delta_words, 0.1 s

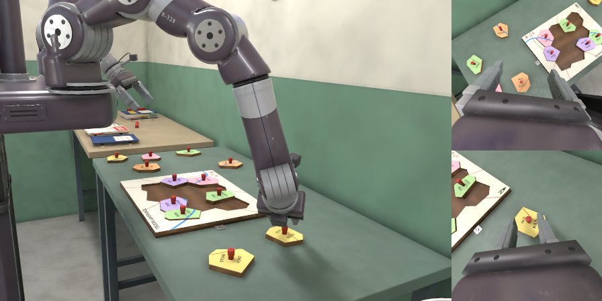R 143 362 818, 20 64 74, 96 1 -27, 42. L -288 178 1339, 67 73 -10, -29 13 -95, 94. Base. Camera 431, 1 25 97, 100 -2 0

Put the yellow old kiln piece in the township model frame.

R down 1 away 2 L right 0 tipaway 0 B500500500
